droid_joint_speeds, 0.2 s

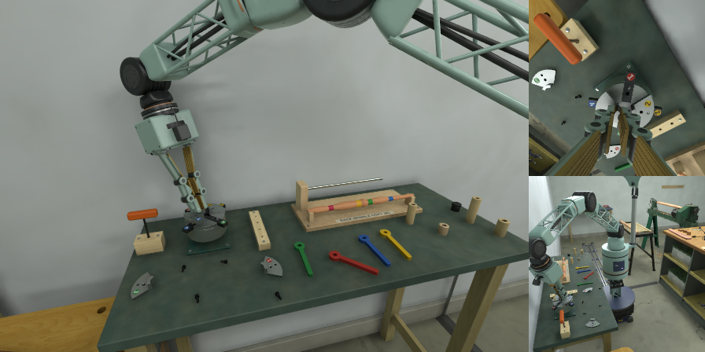R joints 37 55 56 2 87 8, 766 -539 989, -22 21 -95, -71 -71 0, 9. Torso joints 75. Base. Camera 699 93 1325, -17 -90 -40, -98 21 -4

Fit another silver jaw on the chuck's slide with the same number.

[0.00, 0.01, 0.02, 0.00, -0.03, 0.00, 1.00, 0.000, 0.000, 0.000, 0.00]
